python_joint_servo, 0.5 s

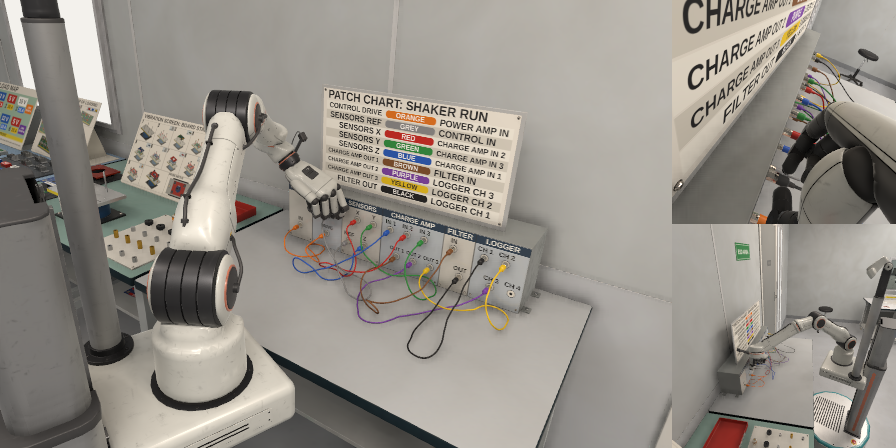R joints -52 49 66 -70 96 113, 617 431 117, 28 6 -96, 31 -95 3, 7, tips 23 47 154, 25 88 156, 9 63 97, -15 58 86, -31 56 78. Torso joints 501. Base. Camera -153 -669 705, 54 74 -41, 82 -58 3
arm.servo_j([-0.899, 0.851, 1.154, -1.221, 1.670, 1.966])
arm.gripper.move(0.007)
arm.move_thumb(0.023, 0.047, 0.154)
arm.move_index(0.025, 0.088, 0.156)
arm.move_middle(0.009, 0.063, 0.097)
arm.move_ring(-0.015, 0.058, 0.086)
arm.move_little(-0.031, 0.056, 0.078)
torso.move(0.501)
base.move(0.000, 0.000, 0.000)

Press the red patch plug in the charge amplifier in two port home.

arm.servo_j([-0.909, 0.803, 1.212, -1.219, 1.666, 1.981])
arm.move_thumb(0.024, 0.046, 0.154)
arm.move_index(0.025, 0.087, 0.156)
arm.move_middle(0.009, 0.062, 0.105)
arm.move_ring(-0.014, 0.058, 0.093)
arm.move_little(-0.030, 0.055, 0.083)
